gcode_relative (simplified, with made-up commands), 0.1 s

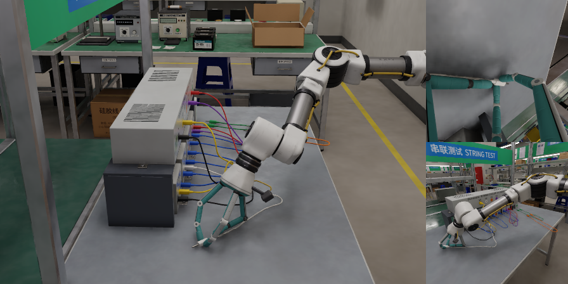R 795 206 787, 46 35 -82, 65 50 58, 14, tips 0 -16 168, 11 5 198, -10 5 198. Base. Camera 736 1152 1460, 4 -92 -40, -100 -4 0

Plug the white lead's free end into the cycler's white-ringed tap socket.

G91 G1 X0.0 Y0.0 Z0.0 A0.0 B0.0 C0.0 S0.0
